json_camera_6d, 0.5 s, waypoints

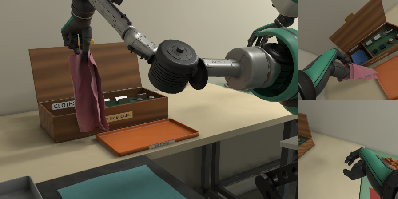R 460 -219 1461, -42 91 -2, -53 -22 82, 18, tips 15 31 124, 24 63 125, 6 63 125, -10 41 66, -21 39 60. L -202 -129 1026, 2 96 28, 52 23 -82, 0, tips 16 -41 122, 23 -56 125, 6 -56 125, -10 -43 56, -22 -42 51. Base. Camera 434, -1 -96 -27
{"right": {"position": [0.460, -0.219, 1.461], "rotation": [-0.742, -0.355, -0.569, -0.525, -0.219, 0.822], "gripper": 0.018, "thumb": [0.015, 0.031, 0.124], "index": [0.024, 0.063, 0.125], "middle": [0.006, 0.063, 0.125], "ring": [-0.010, 0.041, 0.066], "little": [-0.021, 0.039, 0.060]}, "left": {"position": [-0.202, -0.129, 1.026], "rotation": [0.852, -0.162, 0.498, 0.523, 0.231, -0.820], "gripper": 0.000, "thumb": [0.016, -0.041, 0.122], "index": [0.023, -0.056, 0.125], "middle": [0.006, -0.056, 0.125], "ring": [-0.010, -0.043, 0.056], "little": [-0.022, -0.042, 0.051]}, "base": [0.000, 0.000, 0.000]}

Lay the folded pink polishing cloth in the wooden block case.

{"right": {"position": [0.460, -0.219, 1.461], "rotation": [-0.742, -0.355, -0.569, -0.525, -0.219, 0.822], "gripper": 0.018, "thumb": [0.015, 0.030, 0.124], "index": [0.024, 0.064, 0.125], "middle": [0.006, 0.064, 0.125], "ring": [-0.010, 0.041, 0.066], "little": [-0.021, 0.040, 0.059]}, "left": {"position": [-0.295, -0.073, 1.197], "rotation": [0.851, -0.159, 0.500, 0.512, 0.461, -0.724], "gripper": 0.000, "thumb": [0.017, -0.053, 0.118], "index": [0.022, -0.048, 0.122], "middle": [0.006, -0.050, 0.121], "ring": [-0.011, -0.042, 0.056], "little": [-0.021, -0.041, 0.052]}, "base": [0.000, 0.000, 0.000]}
